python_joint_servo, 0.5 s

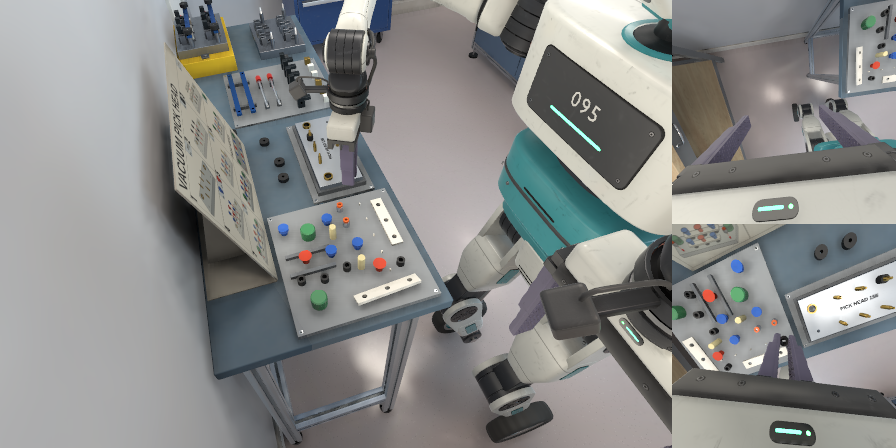R joints 107 56 -106 120 -82 83 -88, 391 -229 84, 0 1 -100, -50 -87 -1, 14. L joints 143 61 -115 119 -58 99 -125, 339 275 249, 0 0 -100, 0 -100 0, 128. Torso joints 360. Base. Camera 568 323 653, -16 -60 -78, -95 30 -4
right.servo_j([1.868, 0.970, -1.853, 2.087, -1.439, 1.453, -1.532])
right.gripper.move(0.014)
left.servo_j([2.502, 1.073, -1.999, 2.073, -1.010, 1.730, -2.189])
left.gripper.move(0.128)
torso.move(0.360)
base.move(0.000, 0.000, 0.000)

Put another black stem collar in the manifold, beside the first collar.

right.servo_j([1.882, 1.230, -1.877, 1.923, -1.476, 1.524, -1.941])
right.gripper.move(0.009)
